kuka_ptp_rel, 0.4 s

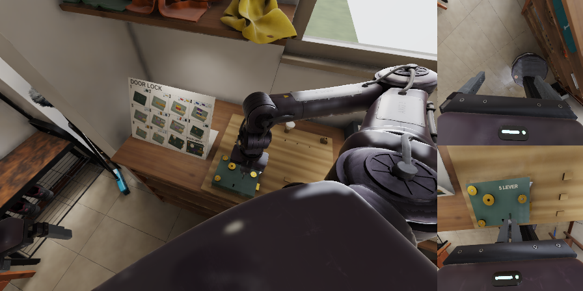R joints 78 74 -95 138 -82 -14 24, 293 -252 148, 0 0 -100, -77 -64 0, 5. L joints -11 120 10 136 -67 19 146, 332 310 264, 0 0 -100, 0 -100 0, 110. Torso joints 798. Base. Head -30 56. Camera 115 -37 697, 49 -28 -83, -50 -86 0

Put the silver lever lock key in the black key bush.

R: PTP_REL {A1 4.91, A2 -9.64, A3 -9.59, A4 -1.74, A5 4.34, A6 -2.58, A7 7.04}
R: GRIP(0.2)
L: PTP_REL {A1 0.45, A2 -0.09, A3 -0.06, A4 0.31, A5 -0.20, A6 0.09, A7 0.16}
